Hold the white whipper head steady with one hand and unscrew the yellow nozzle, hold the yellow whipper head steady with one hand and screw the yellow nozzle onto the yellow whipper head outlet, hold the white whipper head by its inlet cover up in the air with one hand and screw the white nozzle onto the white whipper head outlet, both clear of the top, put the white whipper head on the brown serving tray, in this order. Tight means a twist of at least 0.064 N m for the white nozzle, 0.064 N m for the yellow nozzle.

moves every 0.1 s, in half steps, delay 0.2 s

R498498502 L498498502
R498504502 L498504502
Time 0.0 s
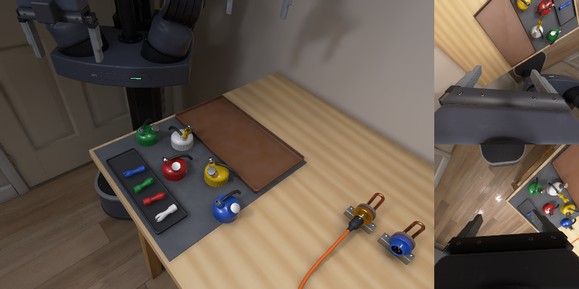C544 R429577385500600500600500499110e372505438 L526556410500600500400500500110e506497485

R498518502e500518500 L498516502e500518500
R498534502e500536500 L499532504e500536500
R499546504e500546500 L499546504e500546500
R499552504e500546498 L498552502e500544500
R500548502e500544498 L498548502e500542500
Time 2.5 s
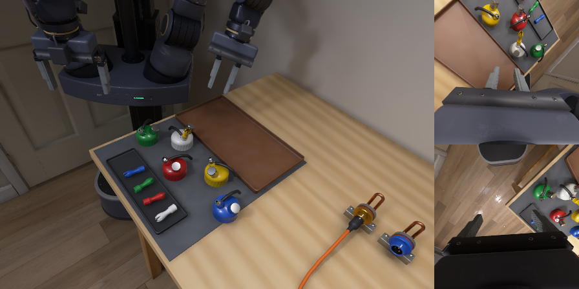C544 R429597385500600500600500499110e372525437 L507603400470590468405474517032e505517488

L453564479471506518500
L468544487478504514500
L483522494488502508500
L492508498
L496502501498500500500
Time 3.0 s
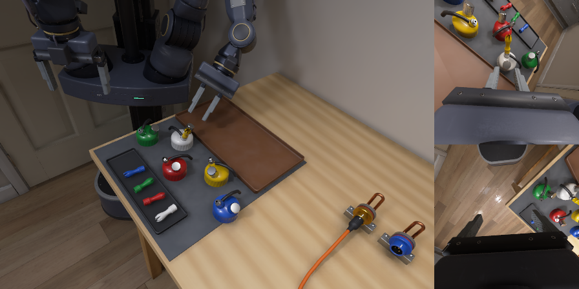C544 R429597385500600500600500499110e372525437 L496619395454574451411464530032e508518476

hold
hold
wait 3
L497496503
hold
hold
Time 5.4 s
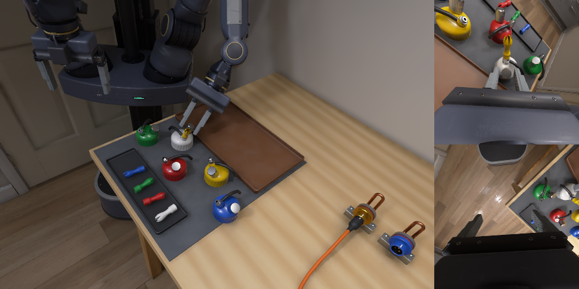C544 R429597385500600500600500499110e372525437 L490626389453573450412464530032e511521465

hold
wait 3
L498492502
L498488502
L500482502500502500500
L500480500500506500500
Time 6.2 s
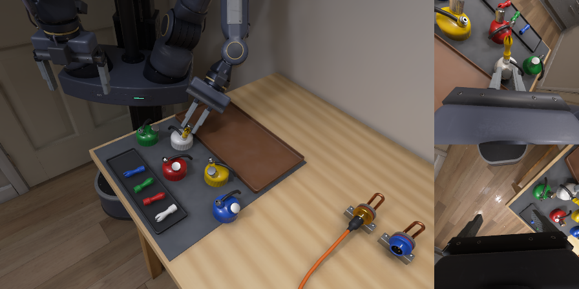C544 R429597385500600500600500499110e372525437 L490626389453573450412464530021e511521466

L500484498498522500500
R500498502500502500460 L499492496498540500500
R504500501500508498460 L502498492500554500500
R512504501501518496460 L502500490500566500500
R531510499506544491500 L500500490500572500500
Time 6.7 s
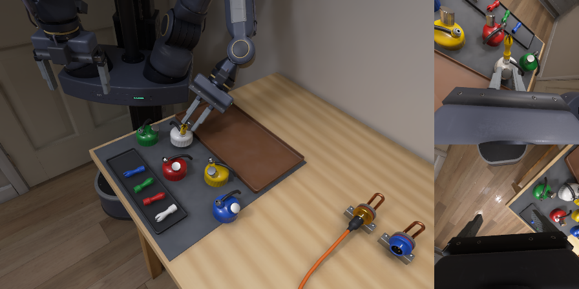C544 R429597385500600500600500498110e372525437 L491623388444573460420464548021e511521464

R549516499511572486460 L498498491500572502500
R563520496516590485460 L496498491500572502500
R566520497518596486460 L496498491498570500500
R569522495524600487460 L492498492498570500500
R571522496528602486472 L492498492500572500500
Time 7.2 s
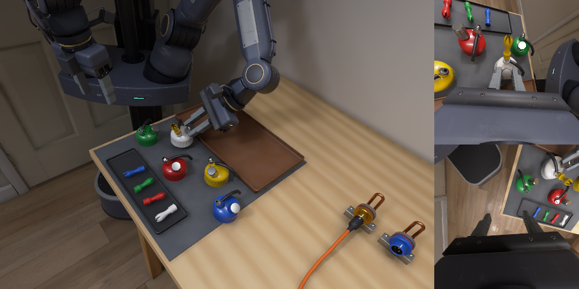C544 R441601384511599506583494445064e377527434 L491623385431572503465464587021e515530445

R571522496531600489500 L489498493500570500500
R571520496535600490500 L489498493500564500500
R569520495539596492500e536526475 L492500498500548502500
R569520495543594493500e536530475 L494504499500532502500
R563518496544586496500e536530477 L496510501500514500500
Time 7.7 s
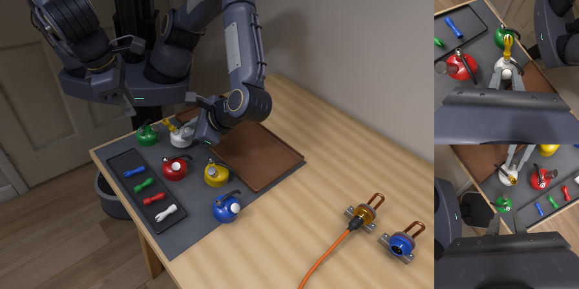C544 R460607382531594515506513401028e388531430 L489623383445573542522464591021e513542428

R556514496540576497500e533526483 L495512503
R539510499529554498500 L497510503
R520506501516528500500 L500508502500500500500
R504500501506512499500 L500504502
hold
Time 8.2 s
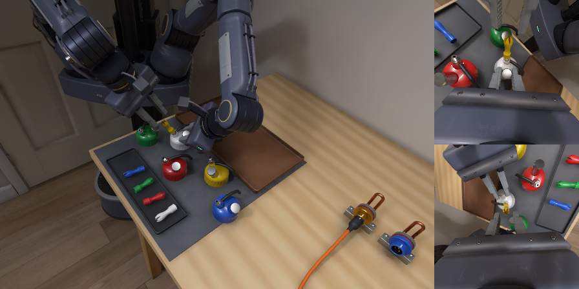C544 R474611381544587521449544426028e397538425 L489626383449572547531464588021e512545424

R498498502
hold
hold
R499502504
R501508504
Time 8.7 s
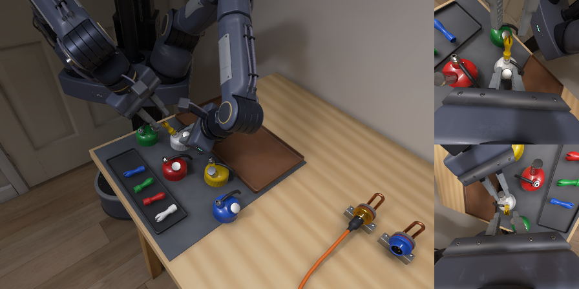C544 R475611381545587521446545429028e397538425 L489626383449572547531464588021e512546424

R505516505
R509522506
R510522509
R510522509
R506518508
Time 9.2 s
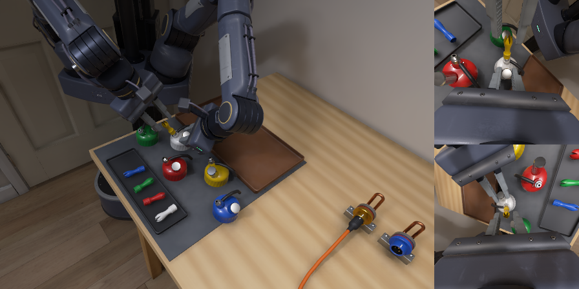C544 R476615382545587521446545429028e398539424 L489626383449572547531464588021e512546424

R505512505
R502504502
hold
R498498502500500500472
hold
hold
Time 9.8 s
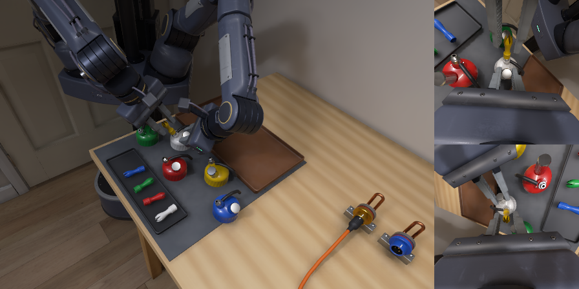C544 R478619383545587521446545429028e400541424 L489626383449572547531464588021e512546424

hold
hold
hold
R498498502498494500500
R498498502487474495500
R498498502472448487500
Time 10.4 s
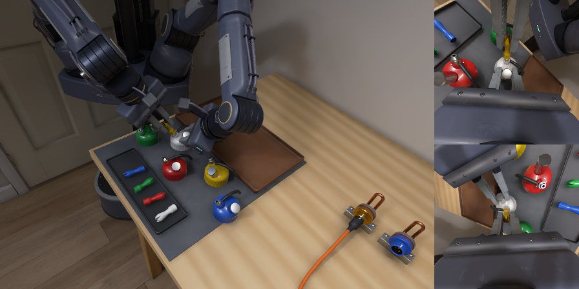C544 R478619383545587521447545428014e400541423 L489626383449572547531464588021e512546424

R498498502459424480500
R498498502452408477500
R498498502448402476500
R498498502448402476500
R498498502448402476500e475520476
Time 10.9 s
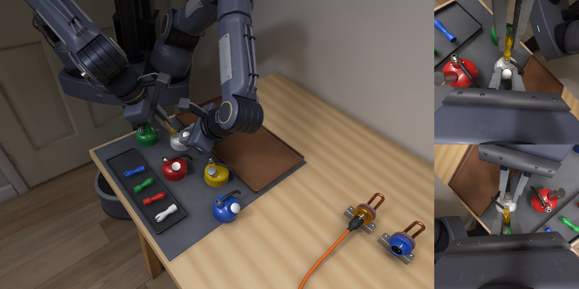C544 R478619383545587521505521402014e397542421 L489626383449572547531464588021e512546424

R498498502448400476500
R498498502450402476500
R498498502450402476500
R498498502448402476500
R498498502450402476500
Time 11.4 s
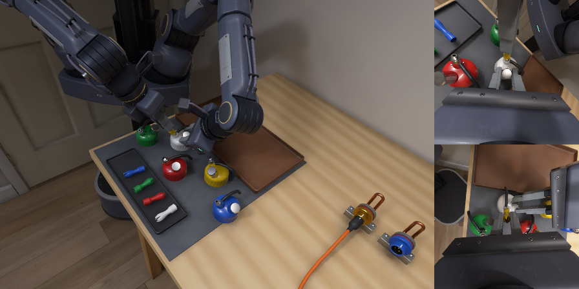C544 R478619383545587521579472446014e391546416 L489626383449572547531464588021e512546424

R498498502450402476500
R498498502450402476500
R498498502448402476500e483530478
R498498502448400476500
R498498502448400476500
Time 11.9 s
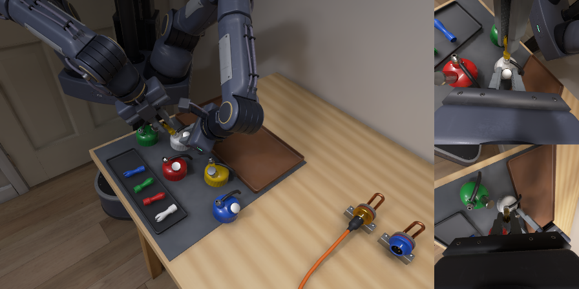C544 R478619383545587521576450542014e386552412 L489626383449572547531464588021e512546424

R500498502450402476500
R500498502448402476500
R500498502448402476500
R498498502448404476500
R498498502448402476500e489534483
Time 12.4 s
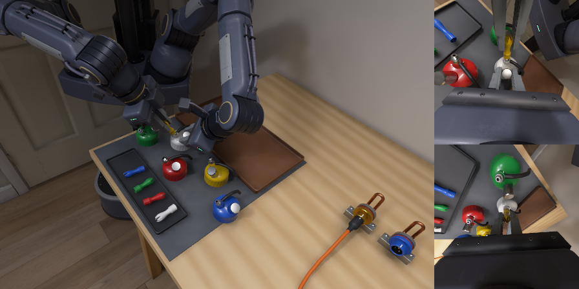C544 R478619383545587521497478597014e383559407 L489626383449572547531464588021e512546424

R498498502448400476500
R498498502448402476500
R500498502450402476500
R499498504448402476500
R497498503450402474500
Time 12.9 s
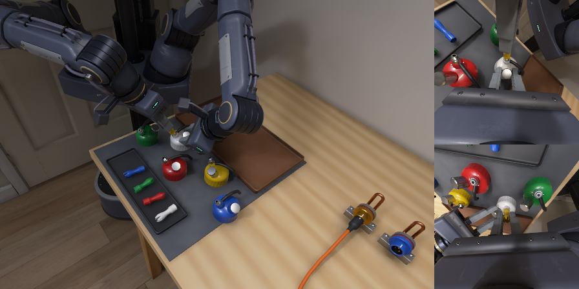C544 R478619383545587521422527557014e381566403 L489626383449572547531464588021e512545424

R497498503450402476500
R498498502450402476500e500534490
R498498502450404476500
R498500502455414480500
R498500502463430483510
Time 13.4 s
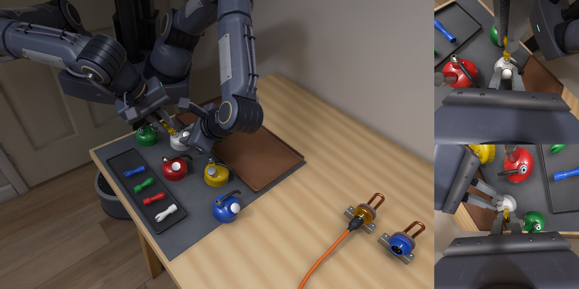C544 R478619383545587521422549461014e380573401 L489626383449572547531464588021e512546424

R498500502479460491508
hold
R500498502498498500500
hold
hold
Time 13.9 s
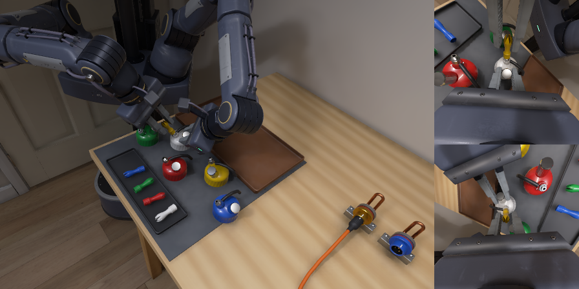C544 R478619382545587521451543424022e380576400 L489626383449572547531464588021e512546424

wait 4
R497498503
hold
R497498503
hold
hold
hold
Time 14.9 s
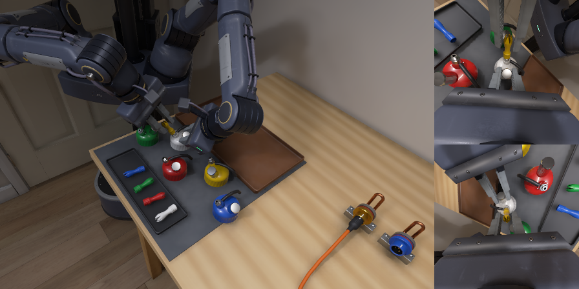C544 R478619383545587521451543424022e380576400 L489626383449572547531464588021e512546424

R498498502513524505500
R498498502526550512500
R498498502539576517500e502488502
R499498504547590521500
R498498502550598524500
R500496502550598524500
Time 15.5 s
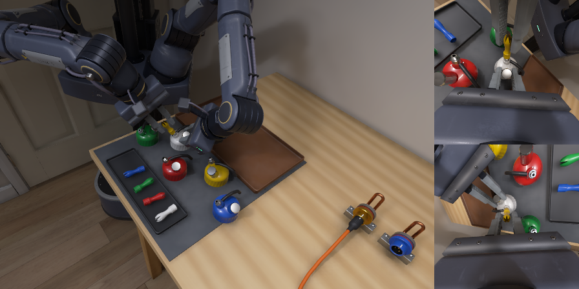C544 R478619383545587521423550461022e379574401 L489626383449572547531464588021e512546424

R498498502550598524500e505478507
R498498502550598524500
R498500502550598524500
R498498502550598524500
R497498503550598524500
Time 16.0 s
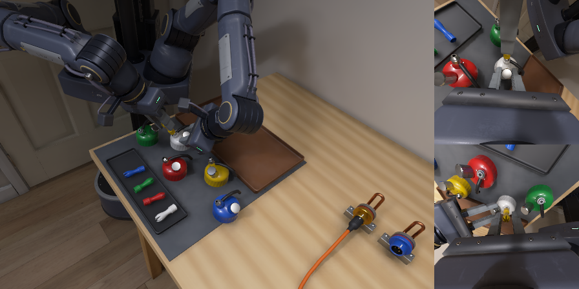C544 R478618383545587521422527557022e380567403 L489626383449572547531464588021e512546424

R498498502552600524500e510478510
R498498502552598524500
R500498502552600524500
R499498504550598524500
R498498502550596524500
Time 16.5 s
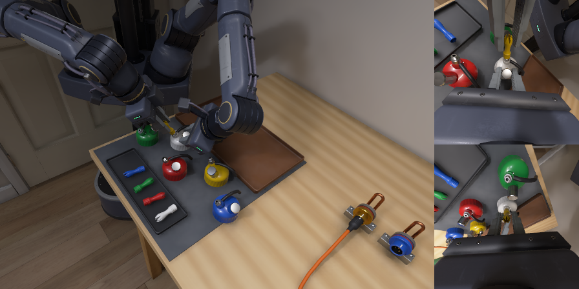C544 R478618383545587521498477597022e382560406 L489626383449572547531464588021e512546424

R498498502550596524500e512482511
R500498502550600524500
R498500502550598524500
R497498503550598524500
R498496502550598524500
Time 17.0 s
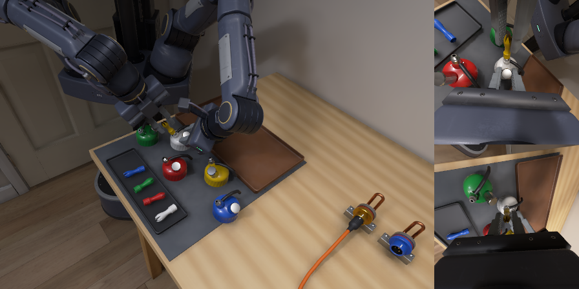C544 R478619383545587521576451542022e386553410 L489626383449572547531464588021e512546424

R499498504552600524500
R500498502552600524500
R498498502550598524500e516488512
R498498502550598524500
R498500502550598524500
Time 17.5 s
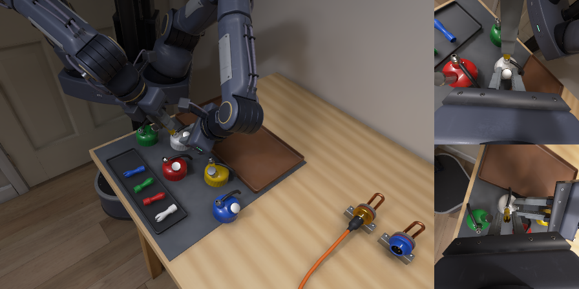C544 R478618383545587522579473446022e390547415 L489626383449572547531464588021e512546424

R500498502552600524500
R498498502550598524500
R498498502550598524500
R498498502550596524500
R499498504545582520500
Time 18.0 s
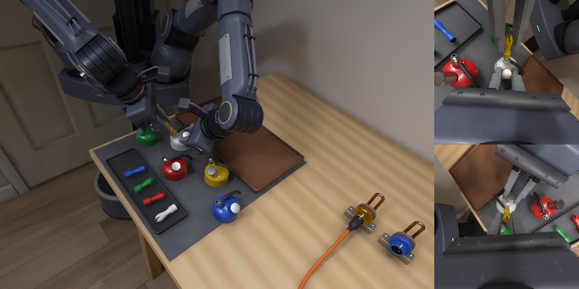C544 R478618383545587522506521402022e395543420 L489626383449572547531464588021e512546424

R500498502533564516500
R498498502518538510500
R498498502
R498500502500502500500
R498500502500500500478
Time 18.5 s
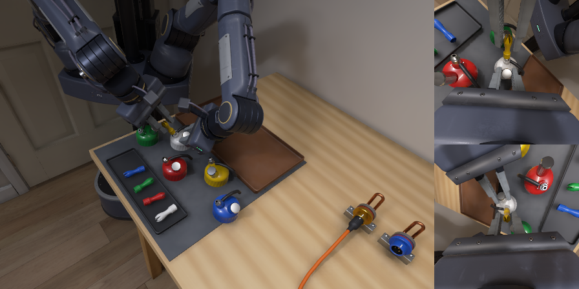C544 R478618383545587522450545426022e400541423 L489626383449572547531464588021e512546424

hold
hold
hold
hold
hold
hold
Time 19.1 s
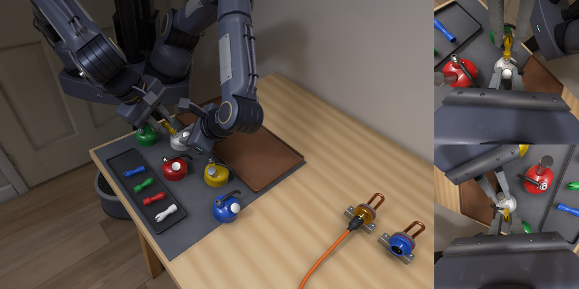C544 R478618383545587522450545426016e400541423 L489626383449572547531464588021e512546424

hold
R498498502497496497500
R498498502485474493500
R498498502472448487500
R498498502461424481500e478514479
R498498502454410477500
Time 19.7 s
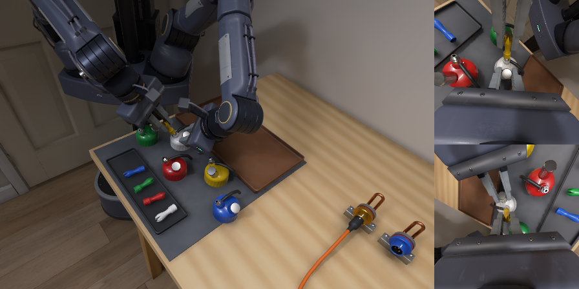C544 R478618383545587522461541417014e400541423 L489626383449572547531464588021e512546424

R498498502450402474500
R497498503449400474500
R497498503450402476500
R497498503450402476500
R498498502450402474500
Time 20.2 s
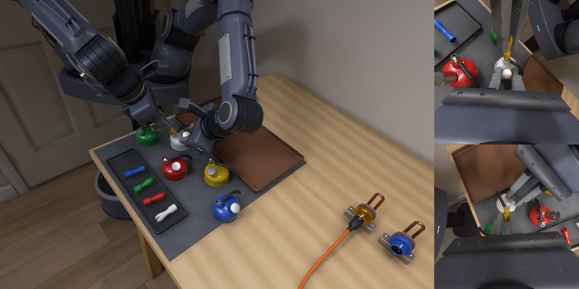C544 R478618383545587522544499410014e394544418 L489626383450572547531464588021e512546424

R498498502450400474500
R498498502448400476500e481528477
R497498503450402476500
R497498503450402474500
R498498502450402476500
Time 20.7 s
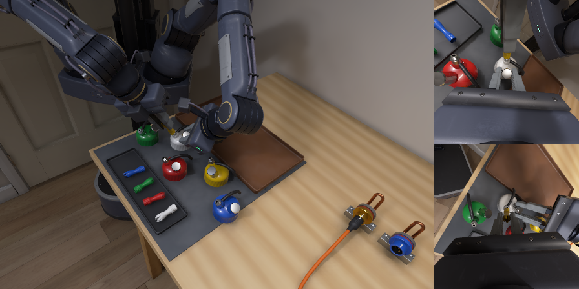C544 R478618383544587521590457488014e389549414 L489626383449572547531464588021e512546424

R498498502450402476500
R498498502449400474500
R498498502449400474500
R497498503448400476500
R497498503448400476500e488532481
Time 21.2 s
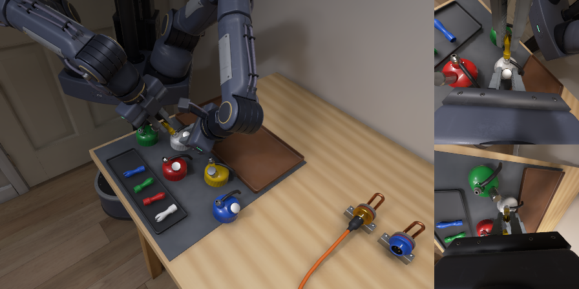C544 R478618383545587521548457577014e385555409 L489626383449572547531464588021e512546424

R498498502450402476500
R498498502450400474500
R498498502450400474500
R497498503450402476500
R497498503448402476500
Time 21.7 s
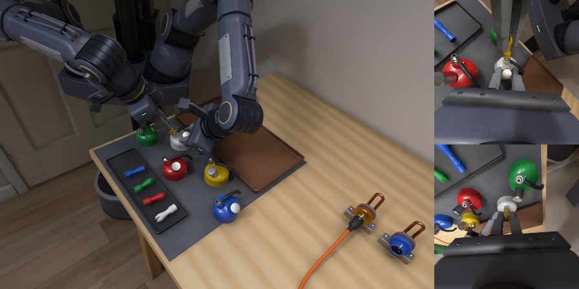C544 R478618383545587521458499591014e382562405 L489626383449572547531464588021e512546424

R498498502450402474500e495534487
R498498502450400474500
R498498502450402476500
R498498502448402476500
R498498502449400474500e498530491
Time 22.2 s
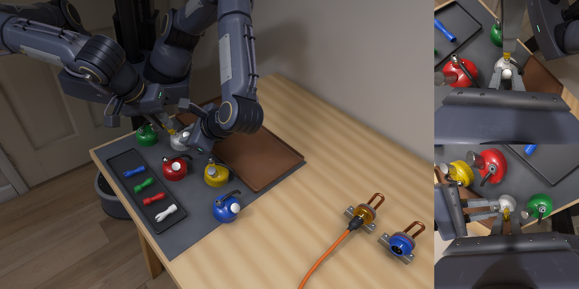C544 R478618383545587522411542516014e380569402 L489626383449572547531464588021e512546424

R498498502450402474500
R498498502458418478500
R499498504465432484510e501520496
R499498504480460489508
hold
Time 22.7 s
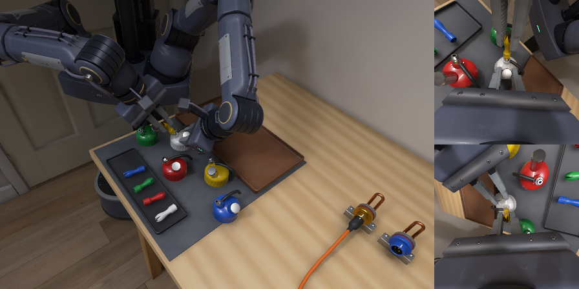C544 R478618383545587522445546431014e379575400 L489626383449572547531464588021e512546424

R498498502498498500500
hold
hold
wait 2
R500498502513526505500
R500498502528556513500
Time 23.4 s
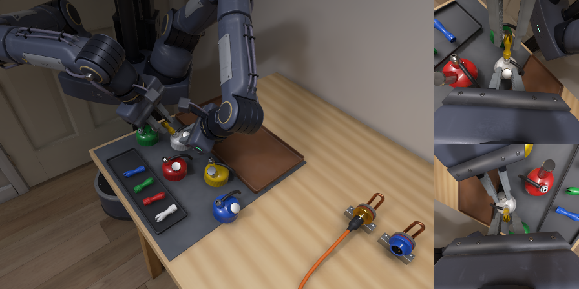C544 R478618383545587522455543422022e380577400 L489626383449572547531464588021e512546424

R499498504541578520500
R497498503547590521500e499484504
R498498502550596524500
R498498502550598524500
R500498502552600524500
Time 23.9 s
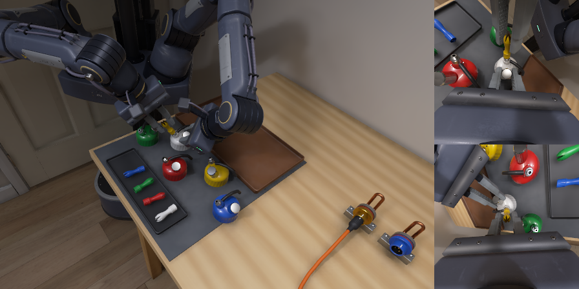C544 R478618383545587522420550468022e379573401 L489626383449572547531464588021e512546424

R498498502552598524500
R498498502551600526500e508478508
R498498502551600526500
R498500502550600524500
R498498502550598524500
